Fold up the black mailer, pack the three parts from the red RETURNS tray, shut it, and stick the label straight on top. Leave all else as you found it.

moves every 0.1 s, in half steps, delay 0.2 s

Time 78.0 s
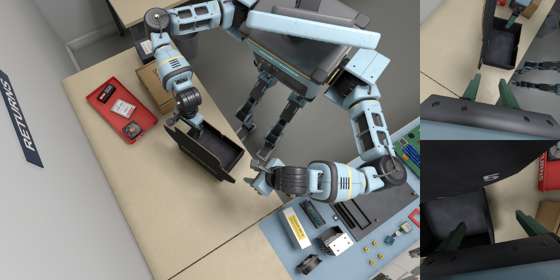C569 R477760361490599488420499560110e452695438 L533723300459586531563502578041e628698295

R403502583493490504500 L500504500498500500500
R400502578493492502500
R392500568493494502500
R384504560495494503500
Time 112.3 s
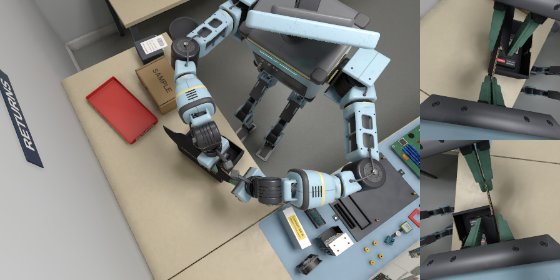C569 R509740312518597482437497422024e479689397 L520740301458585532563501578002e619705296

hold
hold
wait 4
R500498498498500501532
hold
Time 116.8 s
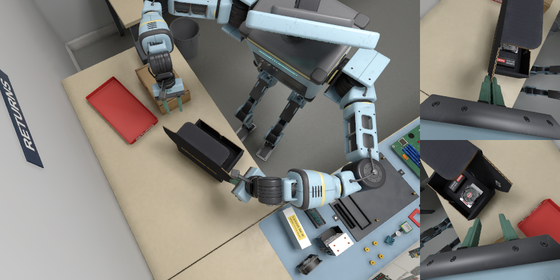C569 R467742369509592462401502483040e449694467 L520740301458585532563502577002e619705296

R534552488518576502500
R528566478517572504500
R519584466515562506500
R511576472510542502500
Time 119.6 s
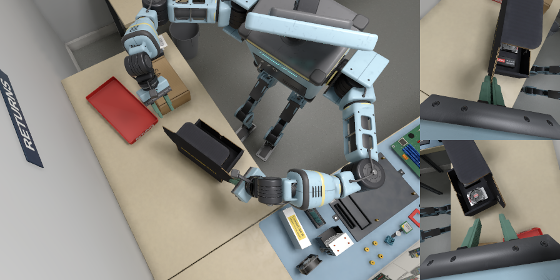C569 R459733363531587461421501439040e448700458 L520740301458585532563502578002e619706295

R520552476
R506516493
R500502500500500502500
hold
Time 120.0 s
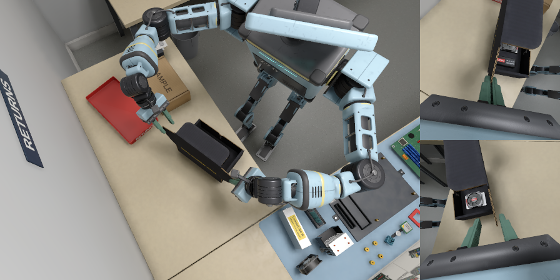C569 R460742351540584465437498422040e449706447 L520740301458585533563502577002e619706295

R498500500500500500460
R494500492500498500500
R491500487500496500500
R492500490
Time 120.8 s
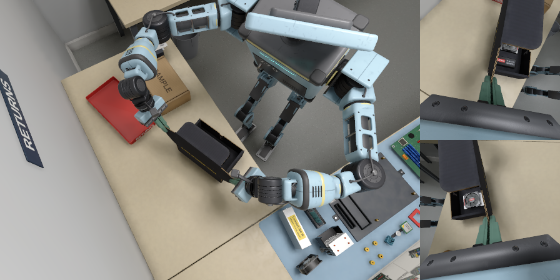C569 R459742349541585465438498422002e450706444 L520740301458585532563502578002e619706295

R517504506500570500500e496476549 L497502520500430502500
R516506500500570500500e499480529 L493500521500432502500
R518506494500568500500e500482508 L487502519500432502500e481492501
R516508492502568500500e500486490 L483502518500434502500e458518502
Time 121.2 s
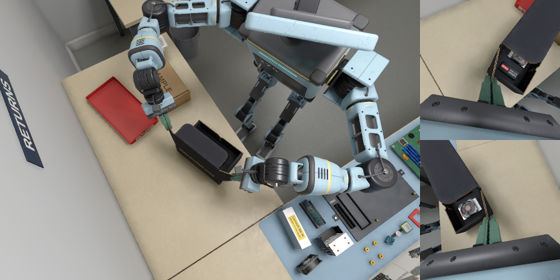C569 R461742350525584452413498451002e448702456 L520740303447584512526503597002e626703295

R517508488502570499500e502508467 L479500518500432502500e437544505
R517508482502572499500e504534443 L471500516501430502500e417550512
R516510475502572499500e510548420 L466500514501428502500
R515512473498572501500e516538411 L464502512499428506500
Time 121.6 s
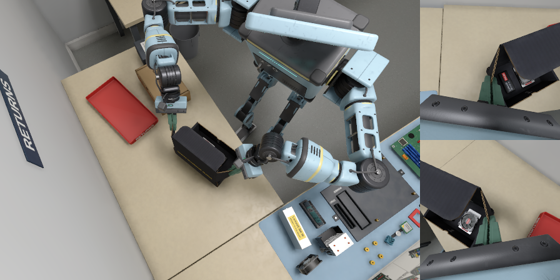C569 R465741350498583444400498500002e448700455 L518740307447584484475502597002e619706295

R513514472493568504500 L465504510493434511500
R507522481483546510500 L475512508484456517500
R502530492475522518500 L488520507473478524500
R500538502469508525500 L498526510467492527500
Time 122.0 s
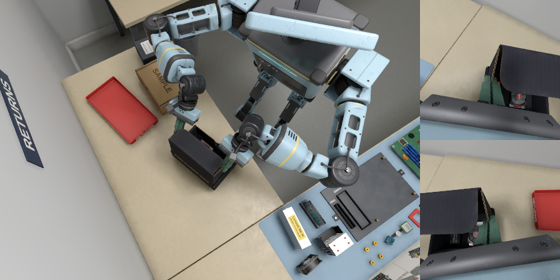C569 R469741345469581450415500552002e451707438 L512741311461582459428500569002e599709300

R497544503469504527500 L500530510465500526500
R497548503467500527500 L500536508462502528500
R497550503469500527500e504552517 L500538506463500526500
R496548501471500526500e508548510 L499536504467500525500
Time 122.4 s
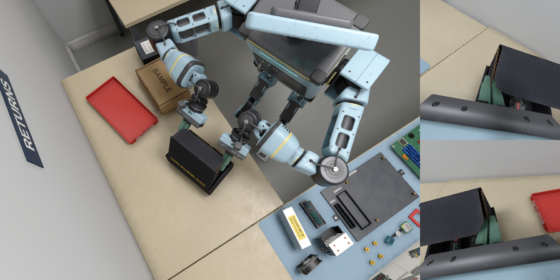C569 R471747344448559438424502565002e451715440 L510746312453560435418497557002e597716301

R494544499476500521500 L497532503472502520500
R496530499489502512500 L498520501483502512500
R498518500
R496512499504502499500 L498500501
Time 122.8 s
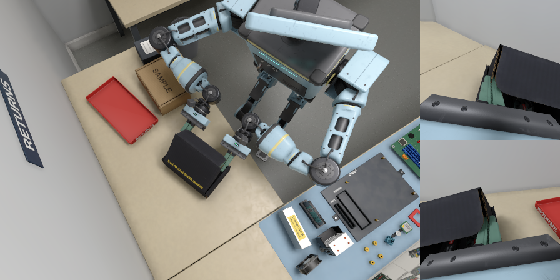C569 R471754345441532426423504564002e453726443 L510753313445534424419496558002e597724303

L498500501499500498500
hold
R496512499504500499540
R496512499504500499540
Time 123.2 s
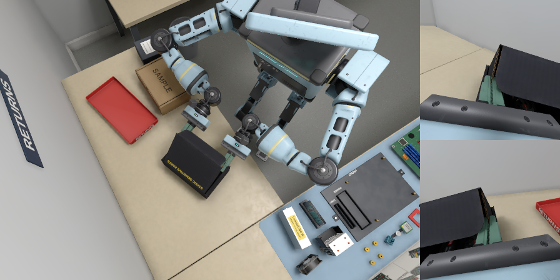C569 R471755345439526425423504564002e453728443 L510755313443528423419496558002e597726304

R496504499504502499540
R500498500502502500535
hold
R500502500
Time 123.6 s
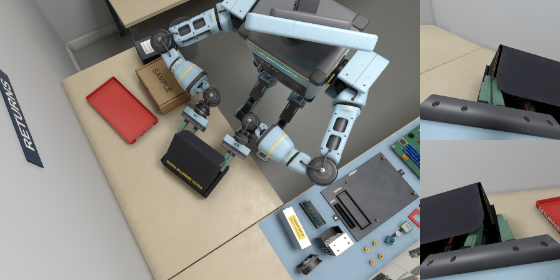C569 R470757345439528426423504564039e453728443 L509755313443530423419496559002e597726304

R501500504
R524490529
R545478559502498499500e493492519
R515466564518478502500
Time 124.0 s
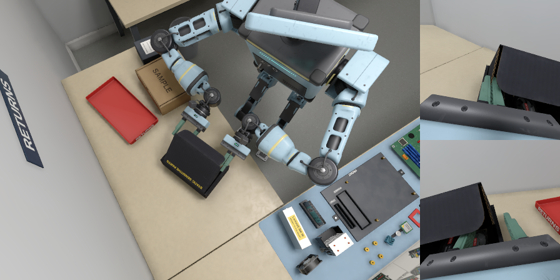C569 R471757345439528426424503564060e453728443 L509755313443530423419496559002e597725304

R466458553536456505500 L500498500
R448458543542448504500
R469460523538450503500
R489464503534454504500e502424552
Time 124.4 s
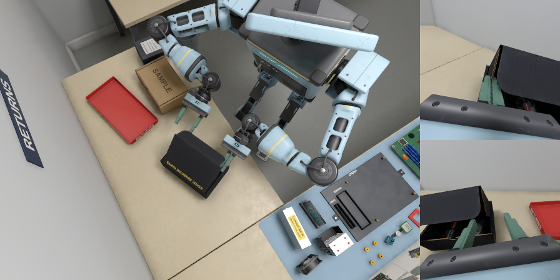C569 R474751355447534422417496555060e449718458 L510755313444529423419497558002e596725304

R495466495534456504500
R497466495534456504500
R502466492534456504500
R505468489534456504500
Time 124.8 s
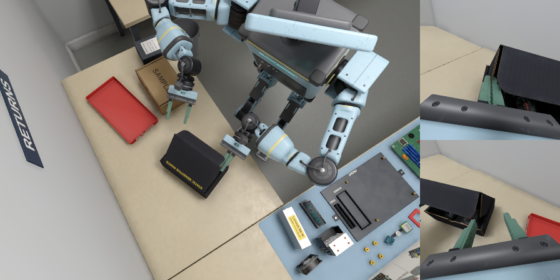C569 R468743359474555421404481519060e449701473 L509755313443529423419497558002e596726304

R505468489534456504500
R520470470538450505500
R546474437544444507500e509448370
R574480409544442507500e526450327
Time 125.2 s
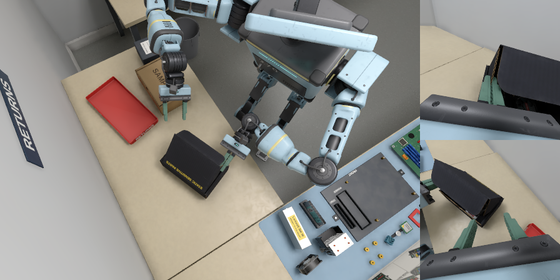C569 R467735357497575434405476477060e450691469 L509755313444529423419497558002e596726304

R588488396540446506500e547462318
R592500395534456504500e567478323
R593508397526466504500e579494338
R581534415516478504500
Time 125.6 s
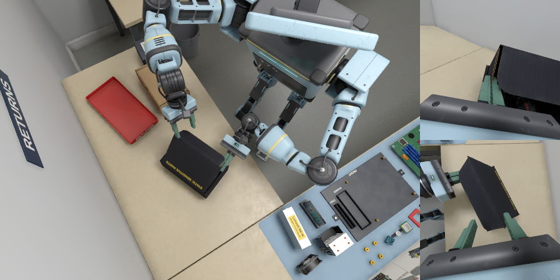C569 R481731340514592464425486436060e455681436 L509755313444529423419497558002e596725304

R558580442
R530588470501500502500
R509546490
hold
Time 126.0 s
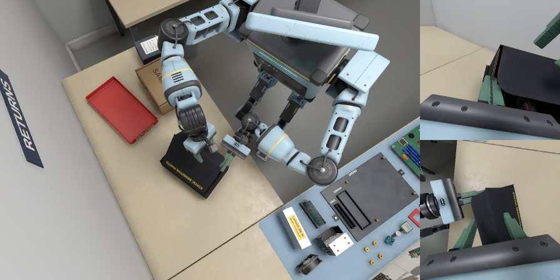C569 R499740322517596480438495422060e469684409 L510755313444529423419497558002e596725304

hold
R500506502
R500506502500500498500 L500496500500500502512
hold
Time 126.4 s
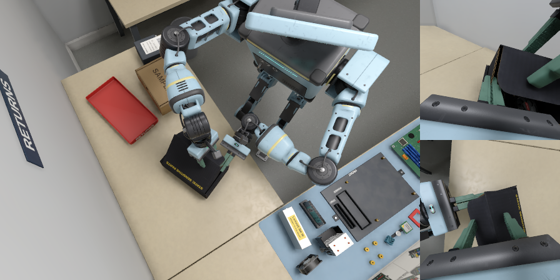C569 R500745321516597479437494422060e470687407 L510755313444529423418497558002e596725304

hold
hold
L512494517
L537482550
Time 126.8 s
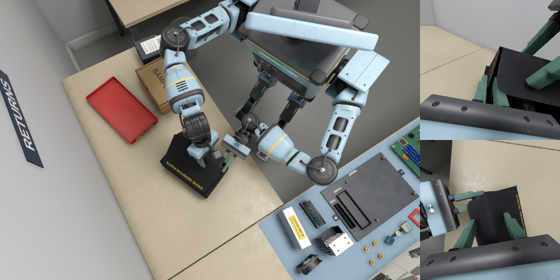C569 R500745321517596479438494422060e470687407 L510755313444529422419497558014e596725304

L558480539504502499500
L571492480516506496500e580484466
Re500496502 L558506440533510490500e618466457
L526510447553516484500
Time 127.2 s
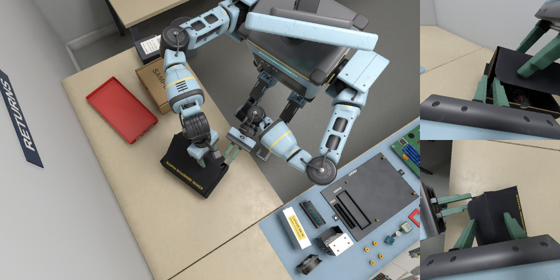C569 R500745321517596479438494422060e470687407 L516752320443530423419496559014e598726304

L498510465569520480500e595484484
L486512474571522479500e571516497
L485510476571524480500e544536505
L483510475570522482500e512548511
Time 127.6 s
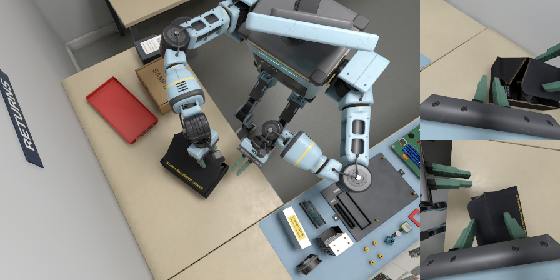C569 R500745321517596479438494422060e470686407 L523753310440560446425482563014e621721297

L482512475573522481500e480552516
L471518483570524482500e453538515
L451540496555520487500
L441554504537512491500
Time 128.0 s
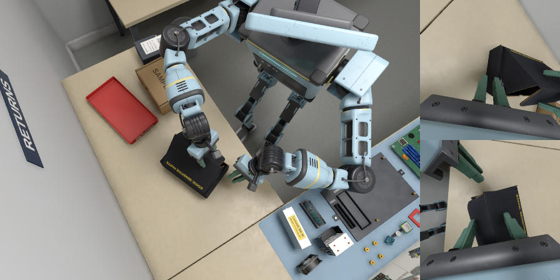C569 R500745321517596479438494422060e470686407 L520755304444582489431461561014e624730299

L461552507518506494500
R498504501500498502500 L484534504
R496510501497496503500 L498516501
R493520502493494504500
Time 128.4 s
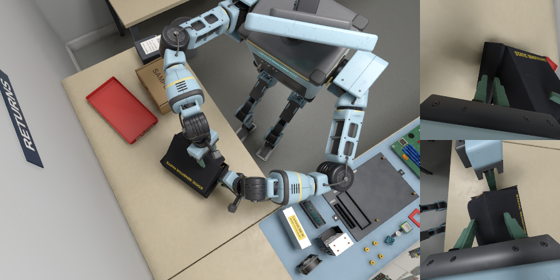C569 R500745321517596479437494422060e470686407 L510765304453583528434445552014e610735303

R494530500492496506500
R494536499492498506500
R498536500492500506500
R498534500492500506500
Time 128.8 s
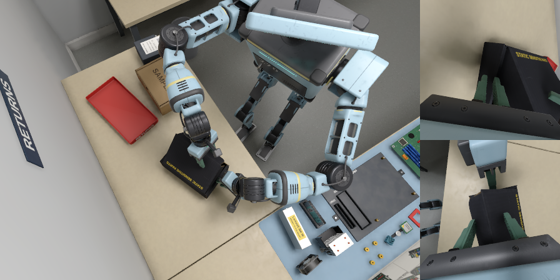C569 R499748321514596475440488420060e468688409 L510766304452583528435445552014e610736303

R498532501492500506500
R500530502495500505500e497500503
R501526504497500503500
R503522505497502503500
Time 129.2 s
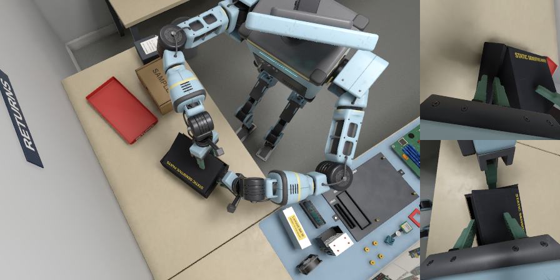C569 R499754321509595469442480421060e467690410 L510766304452583528435444551014e610736303

R502522507
R502520507
R501514504502500499500
hold
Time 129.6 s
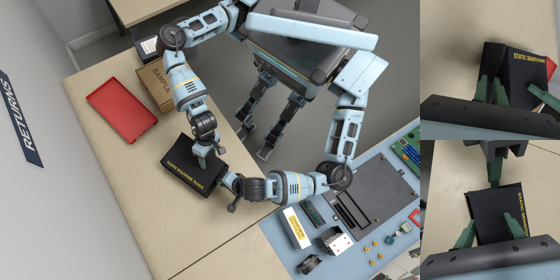C569 R500759322507594466442476422060e466689411 L510766304452583528435444551014e610736303

hold
R509508515507500496532
R518512525513500491500
R516512520515500489500
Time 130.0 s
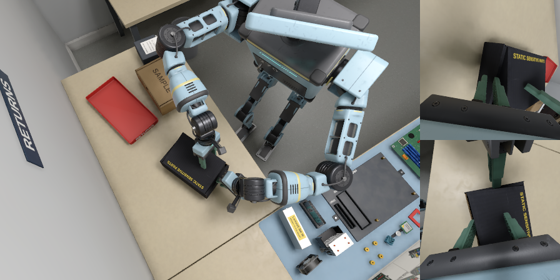C569 R501760323507594466442476422060e466690411 L510766304452583528435444551014e610736303

R508512510515500487500
R503514505515500487500
R503514503515500487500
R503514503513500489500
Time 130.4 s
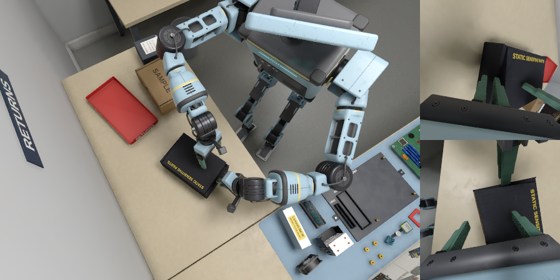C569 R503762327513596475441487420092e466692411 L510766304452583528435444552014e610736303

R502516500510500492500
R502522500
R500526500e503508495
R500522500
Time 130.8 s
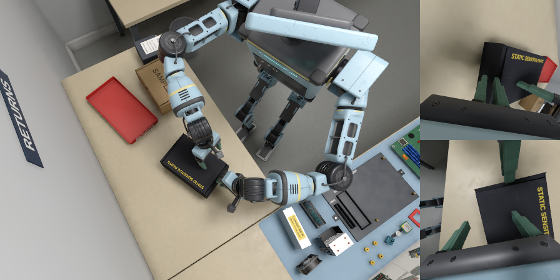C569 R504764327519597483440497420092e467696408 L510766304452583528435444552014e610736303

hold
hold
R500526500505500495500
R500530500
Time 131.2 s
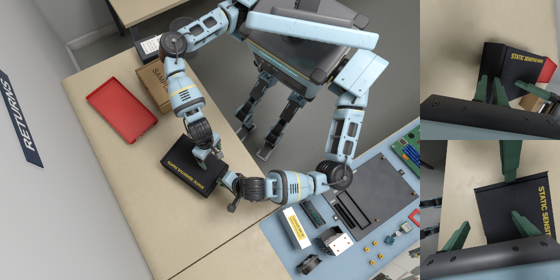C569 R504765327519597482440497420092e467695408 L510766304452583528435445552014e610736303

hold
hold
R502498500507500496470 L504472493494508499486
R500466502 L511436482486518499500
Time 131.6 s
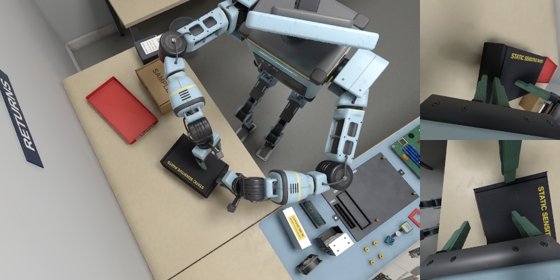C569 R504765327519596481440496420092e467695409 L510766304451583528435445552014e610736303

R490438508 L525430457470542503500
R481428520e491462520 L542456438455564505500
R470438530e483462535 L549474428449574506500
R462452530 L550478424449578506500
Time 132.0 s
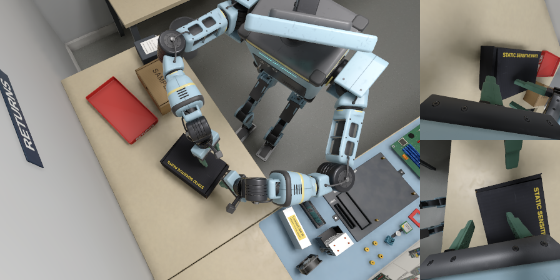C569 R502758328520597484440499420064e466693410 L512756299455586526445451568000e610729301

R472472520 L548480423450578504500
L544482429452572504500
L527488457468546502500
L510496486e509490498
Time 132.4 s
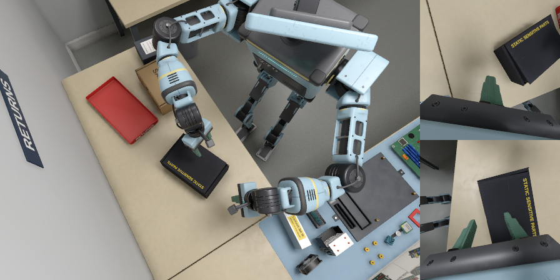C569 R496748333520597484440500420062e463687416 L523750283463592514496483598000e614722298

Le504494499
hold
L500502500500500500500
hold
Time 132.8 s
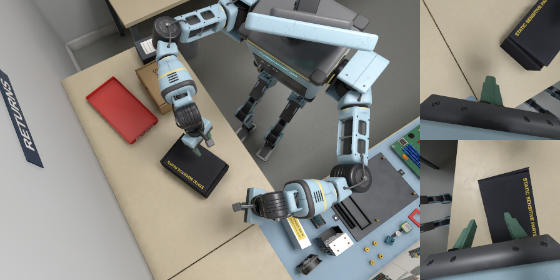C569 R496748333520597484440500420062e463687416 L527749278464593509516497599000e617719297

R495500503498500501460 L499502506498502501500
R469502523488498507460 L497512538482512508500
R441502545478498515460 L494524573464524512500
R423500559470500519460e453496608 L493528595453532515500
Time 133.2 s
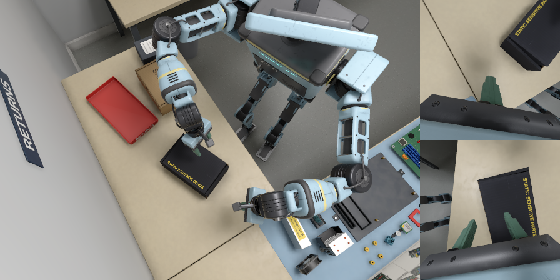C569 R495748333520597484440499420058e462687417 L527749278463593508516498599000e617719297

R418500564468500521471e458498621 L493528603446536518500
R418506564466500522500e465510625 L494532606446538518500
R420516565463498524500e473526627 L492536605446538518500
R438538553466498522500e482538607 L486548583459528515500
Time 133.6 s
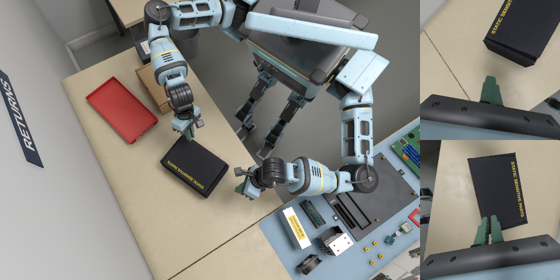C569 R480748345508593464442475422000e453686438 L525754296453587486535533588000e626725298

R462568538468500521500 L478570548477516509500
R485590519475500518500 L479572519489508503500
R497594495483500512500 L486536505
R504586484492500506500 L496512501
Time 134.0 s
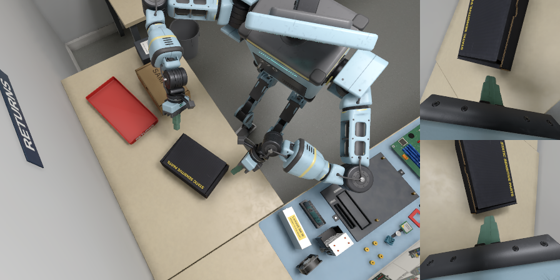C569 R467754355495582443449449431000e449695461 L523763313442576472546559566000e626734300

R508548485 L495502503
R509512490 L492500506
R510500492 L490500508
R508500494 L490500508
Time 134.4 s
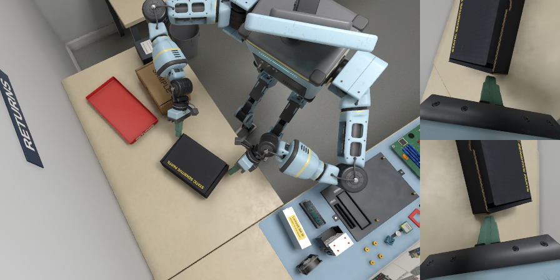C569 R468772354490575435453438437000e448705460 L520771314440575471547562563000e624737301

R505500495
hold
hold
R505494495503498497500 L495494503504502499500
